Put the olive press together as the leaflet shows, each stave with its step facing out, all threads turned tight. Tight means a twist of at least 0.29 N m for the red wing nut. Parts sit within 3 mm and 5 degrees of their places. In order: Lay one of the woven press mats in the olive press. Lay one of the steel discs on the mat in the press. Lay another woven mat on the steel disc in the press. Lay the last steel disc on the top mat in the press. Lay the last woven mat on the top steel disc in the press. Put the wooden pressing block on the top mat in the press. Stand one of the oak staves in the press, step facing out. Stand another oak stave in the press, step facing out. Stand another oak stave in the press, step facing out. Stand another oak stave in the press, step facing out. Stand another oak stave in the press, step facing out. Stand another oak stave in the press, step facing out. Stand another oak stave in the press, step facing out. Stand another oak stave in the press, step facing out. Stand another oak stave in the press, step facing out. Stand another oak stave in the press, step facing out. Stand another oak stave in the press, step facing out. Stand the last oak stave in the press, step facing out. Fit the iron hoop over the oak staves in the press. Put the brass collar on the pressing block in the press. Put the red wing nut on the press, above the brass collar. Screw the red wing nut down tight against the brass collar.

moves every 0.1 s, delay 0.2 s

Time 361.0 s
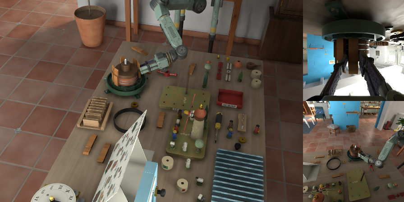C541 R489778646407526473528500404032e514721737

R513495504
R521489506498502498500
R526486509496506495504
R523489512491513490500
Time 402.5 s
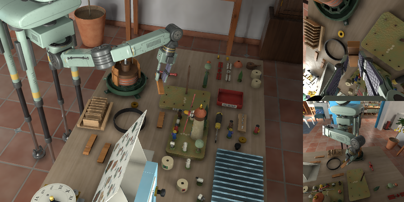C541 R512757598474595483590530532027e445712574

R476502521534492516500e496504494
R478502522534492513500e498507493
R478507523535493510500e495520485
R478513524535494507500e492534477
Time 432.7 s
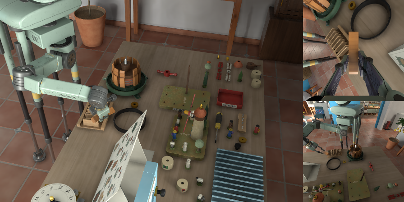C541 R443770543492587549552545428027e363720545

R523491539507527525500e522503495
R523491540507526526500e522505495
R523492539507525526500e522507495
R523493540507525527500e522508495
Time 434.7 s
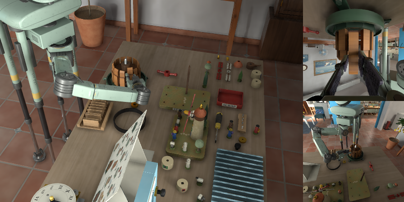C541 R474771613474527593404500473027e405728543

R496507510
R498508503
R500509500
R500510500
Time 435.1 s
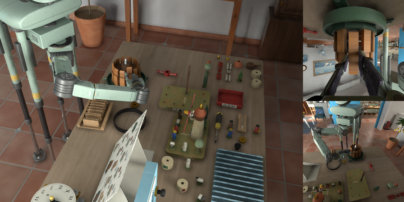C541 R473773617473527593404500472027e405729543

R500511500
R500514501
R500508501
hold
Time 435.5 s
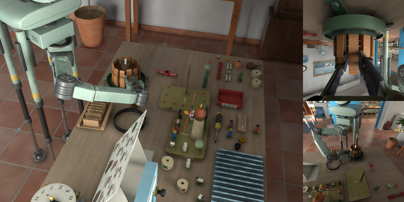C541 R473777617474527593404500473027e405731542

hold
R500501500500500500510
R500501500500500500505
hold
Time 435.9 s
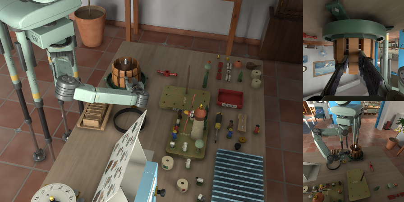C541 R473779617473527593404500472027e406732542

hold
R501498497
R503496491
R505493483
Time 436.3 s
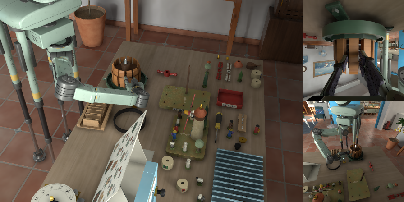C541 R473779617473527593404500472032e406732542

R506490475498499499500
R508495471490496497490
R508507471478492495500
R509516472470489492500e517469514
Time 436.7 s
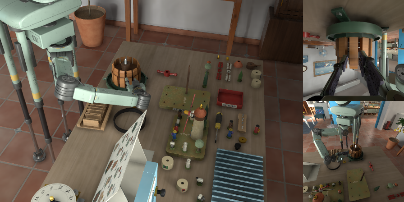C541 R475776610473528592404500472032e406731542

R510518471467489490500e511479510
R512516468466491488500e503490504
R513515465465494486500e496495500
R515513465466496485500e491497498
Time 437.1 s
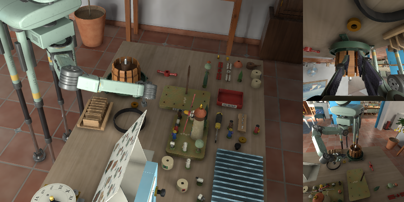C541 R479781598467563570409498459022e411721547

R517510463466498483500e489500497
R519508465469499483500e488499497
R518507469474500484500e490501497
R514510478481500487500e493506496
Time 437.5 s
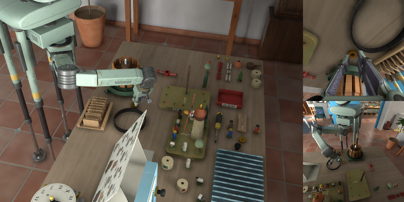C541 R486786582482594528411497455022e408720546

R507517489490500493500
R503517497
R501509500499500499500
hold
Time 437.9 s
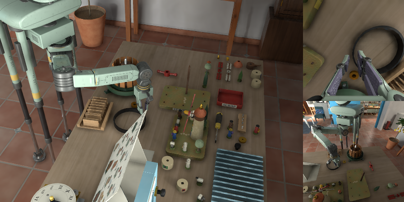C541 R492791572500600501411500455022e405722545

hold
R500508500
R500516500
R500518500
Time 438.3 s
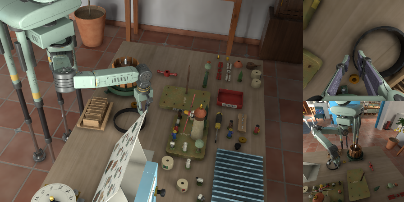C541 R492793572501600500411501455022e406723545

R500515500500500500478
R500509500
hold
R500500500
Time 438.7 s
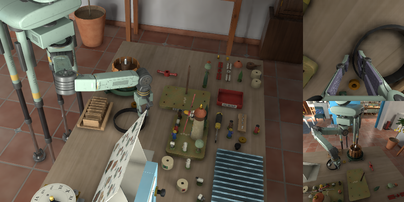C541 R492800572501600500411501455022e406726544

hold
hold
hold
hold
